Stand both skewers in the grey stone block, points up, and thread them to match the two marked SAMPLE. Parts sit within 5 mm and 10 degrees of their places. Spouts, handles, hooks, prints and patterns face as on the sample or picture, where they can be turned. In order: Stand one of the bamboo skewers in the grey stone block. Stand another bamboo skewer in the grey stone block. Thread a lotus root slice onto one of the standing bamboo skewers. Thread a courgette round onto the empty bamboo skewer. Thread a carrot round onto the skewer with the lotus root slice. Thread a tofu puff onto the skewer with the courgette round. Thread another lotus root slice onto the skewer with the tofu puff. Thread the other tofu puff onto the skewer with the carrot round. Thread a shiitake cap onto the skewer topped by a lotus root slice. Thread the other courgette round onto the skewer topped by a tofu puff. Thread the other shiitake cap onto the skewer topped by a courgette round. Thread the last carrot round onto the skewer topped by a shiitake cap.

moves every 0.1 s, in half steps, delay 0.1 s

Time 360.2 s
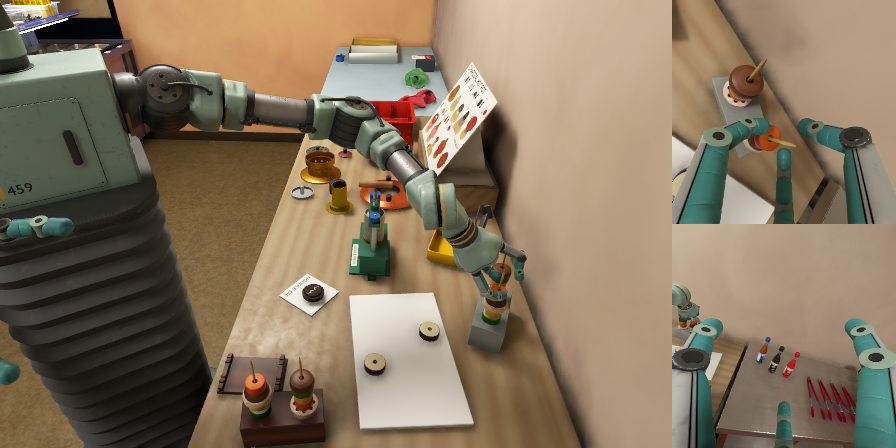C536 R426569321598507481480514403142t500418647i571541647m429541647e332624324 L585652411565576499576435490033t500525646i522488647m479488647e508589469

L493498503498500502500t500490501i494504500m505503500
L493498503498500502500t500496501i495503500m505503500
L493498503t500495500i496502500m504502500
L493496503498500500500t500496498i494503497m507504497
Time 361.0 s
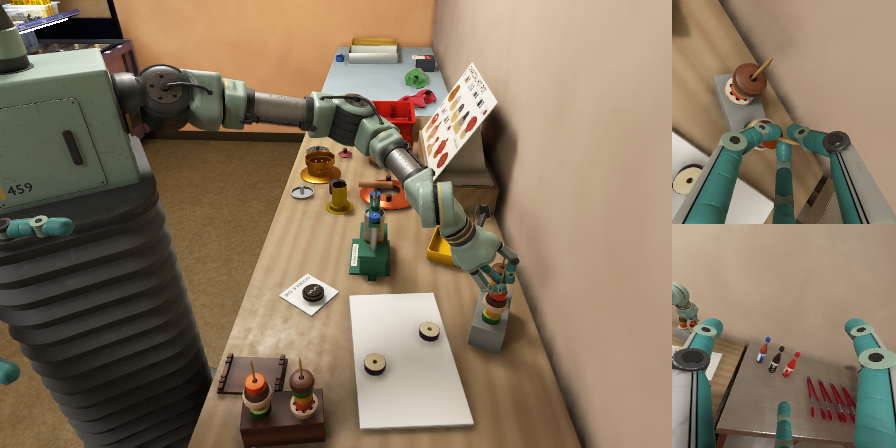C536 R426569321598507481480514403142t500418647i571541647m429541647e332624324 L583653411565576498576436492009t500513647i511494647m490494647e508589470

L494498501
L493500503498500502500
L496504501
L496506501
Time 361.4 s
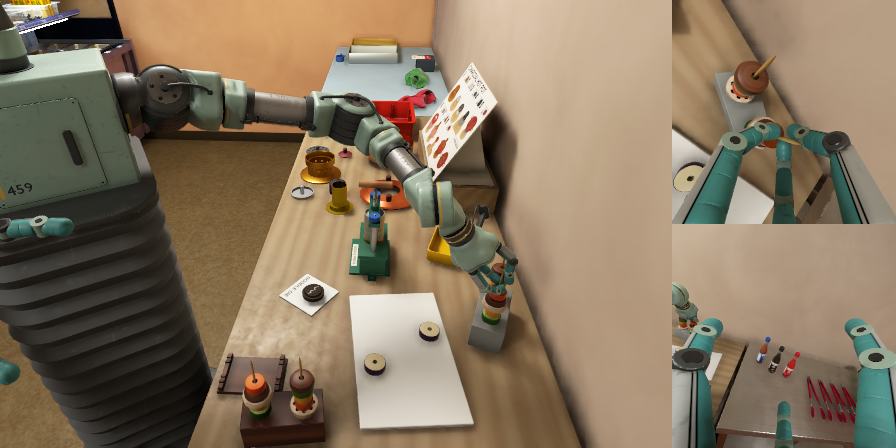C536 R426569321598507481480514403142t500418647i571541647m429541647e332624324 L583653411564577497577436493009t500513647i511494647m489494647e508588470

L498508502
L496510501
L498510502
L496510501
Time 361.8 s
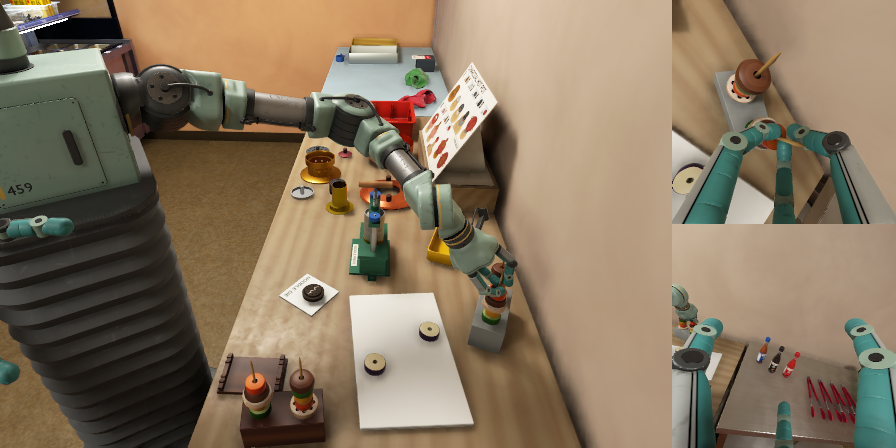C536 R426569321598507481480514403142t500418647i571541647m429541647e332624324 L583655411564577496576436493009t500513647i511495647m489495647e508589470

L496510501t500500499
L498512502t500499499i500497500
L498514502m499497501
Li500495501m499495501
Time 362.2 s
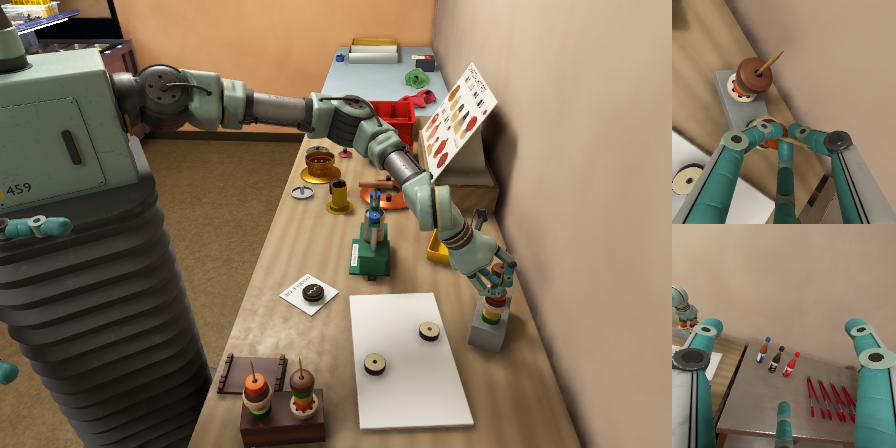C536 R426569321598507481480514403142t500418647i571541647m429541647e333624324 L583655411564577496576436493007t500513647i510497645m490497646e508589470

L498514500i501494502m498494501
Lt500498499i501493502m497492502
Li502492503
L496512501i502491503m497491503
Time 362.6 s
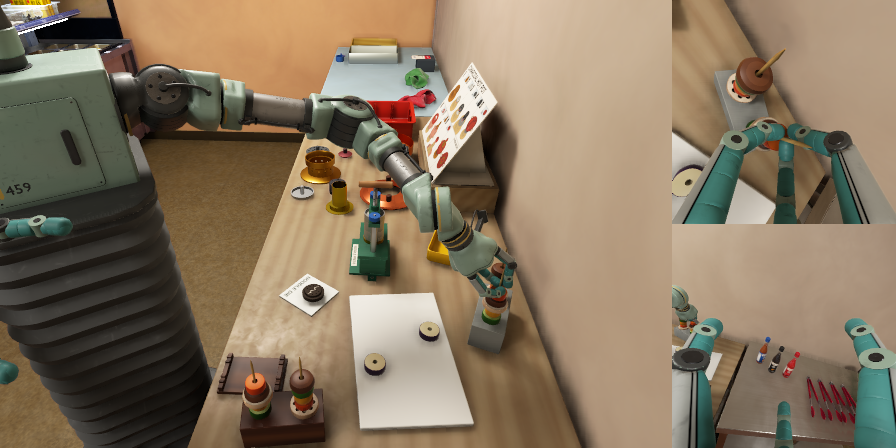C536 R426569321598507481480514403142t500418647i571541647m429541647e333624324 L583656411564576496576436493006t500513647i510498645m491498644e508590470

Lm497490504
Li503490504m496490504
Li503490504m496489504
Li503489504m496489504
Li504489504m495488504
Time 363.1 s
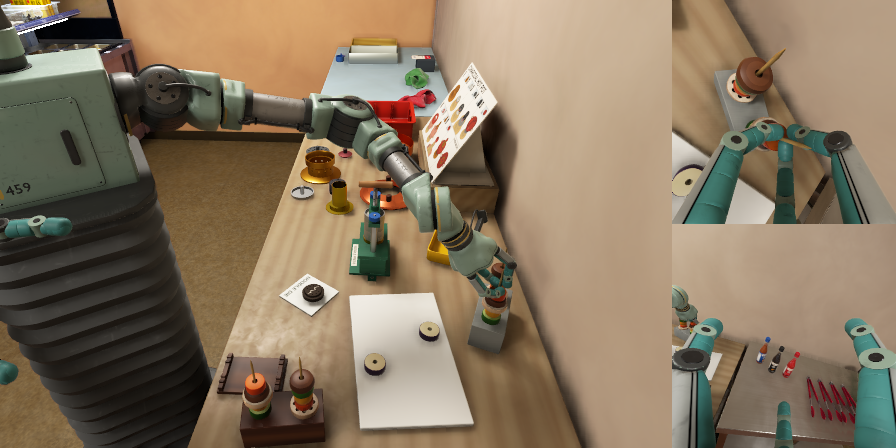C536 R426569321598507481480514403142t500418647i571541647m429541647e333624324 L583656411564576496576435493006t500512646i509496645m491496645e508590470

Lt500499500i504489504
L498508502i504488505m495488505
L498498502t500501501i506487505m493487505
L498492502t500504500i509485504m490485504
L498490502i511486504m489486504
L496480501t500504500i512488503m489488503
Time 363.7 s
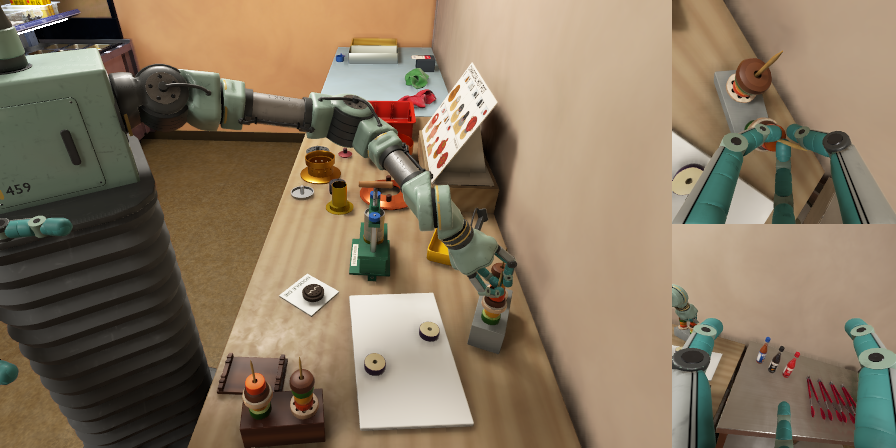C536 R426569320598507481480514403142t500418647i571541647m429541647e333624324 L583655411564576496576436493010t500513647i509492647m490492646e508589470

L496462501t500501500m491491503
L494442499t500509500i515489500m486489501
L496422499t500516500i517493498m481490499
L492410500t500517500i511500498m489499498
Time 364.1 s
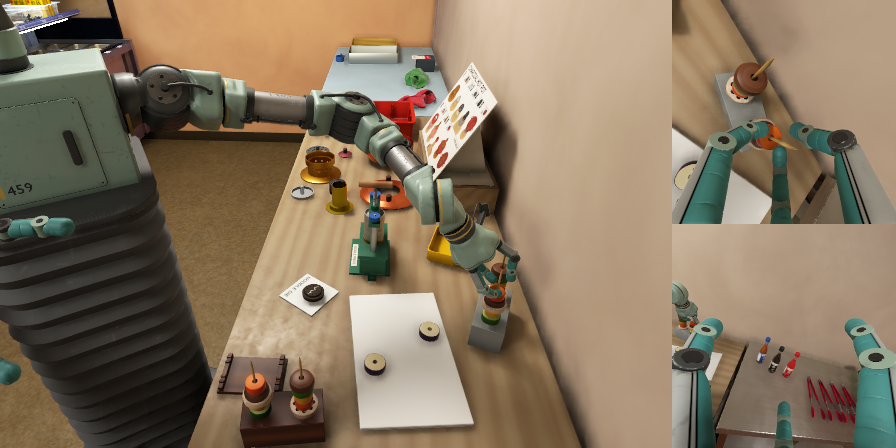C536 R427569321598507481480514403142t500418647i571541647m429541647e333624324 L583651411564577497577436493034t500517646i521481649m479481649e508587471

L485402503i505504498m495504498
L464404505t500505500m501506498
L440410507
L417430508i499501500
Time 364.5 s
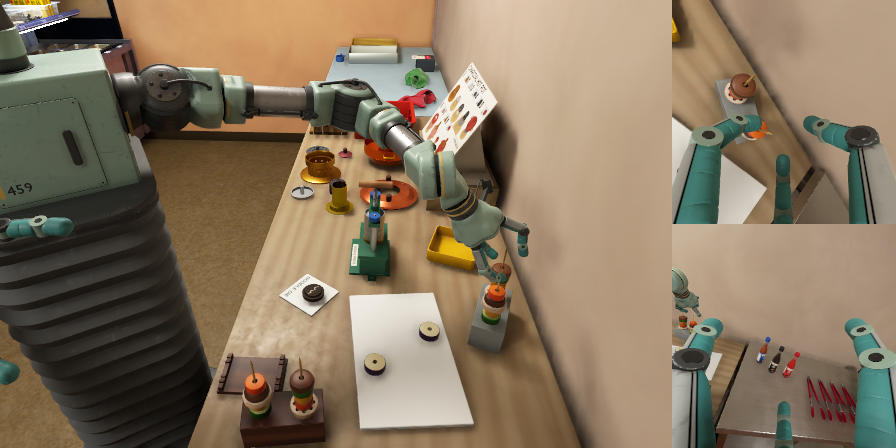C536 R426569321598507481480514403142t500418647i571541647m429541647e332624324 L581637411564577496576436493056t500534646i531481647m468481647e508581474

L402452510
L404472510
L415484508500500500500
L438490504
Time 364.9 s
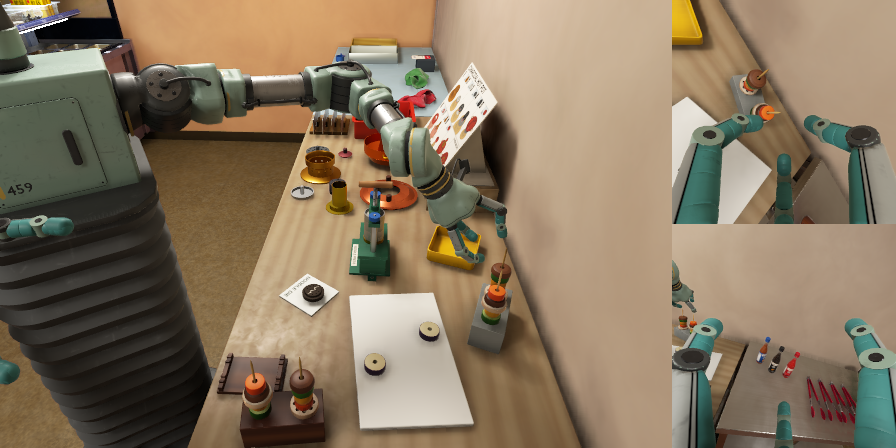C536 R426569321598507481480514403142t500418647i571541647m429541647e332624324 L568628412564577496576436493054t500534647i530482646m469482646e507574481

L465494503
hold
hold
hold
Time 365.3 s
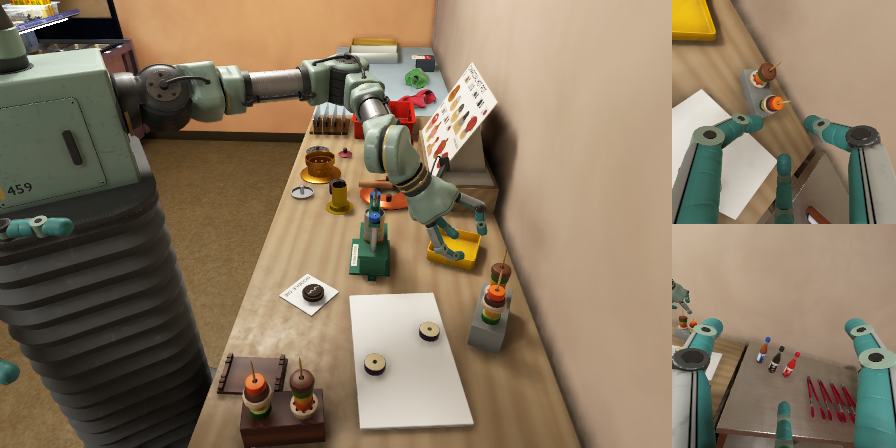C536 R426569321598507481480514403142t500418647i571541647m429541647e333624324 L561627413564577496576436493054t500534647i530482646m469482646e506572483

hold
hold
hold
hold
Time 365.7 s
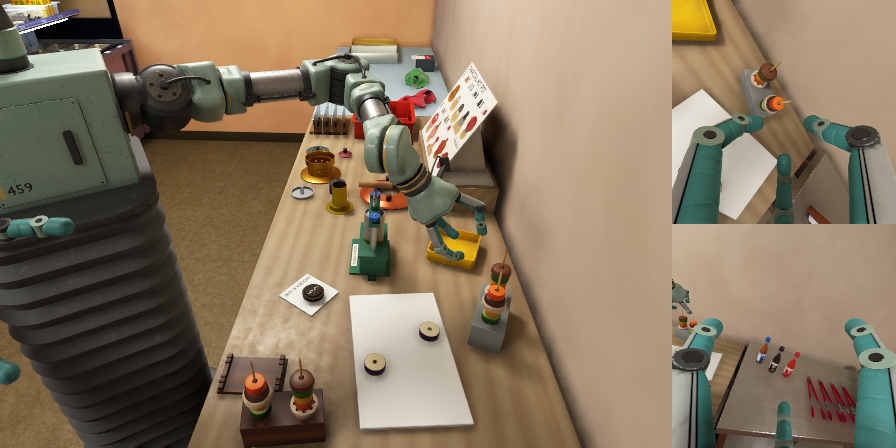C536 R426569321598507481480514403142t500418647i571541647m429541647e333624324 L561627413564577496576436493054t500534647i530482646m469482646e506572483

hold
hold
hold
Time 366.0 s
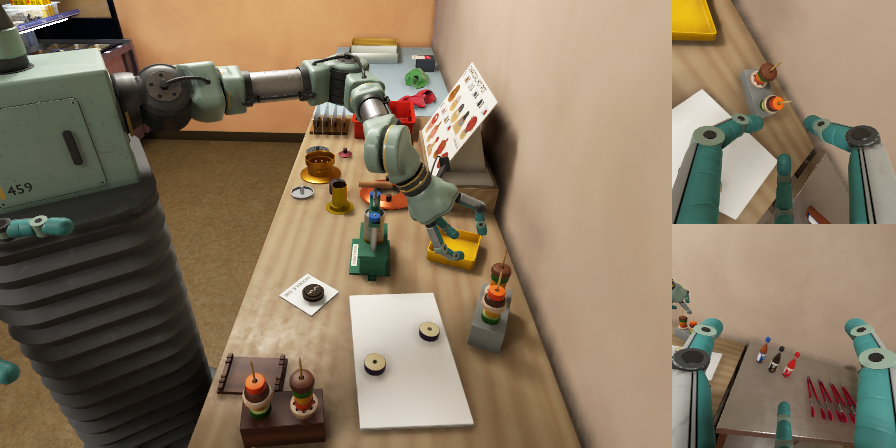C536 R426569321598507481480514403142t500418647i571541647m429541647e333624324 L561627413564577496576436493054t500534647i530482646m469482646e506572483

L496496501
done
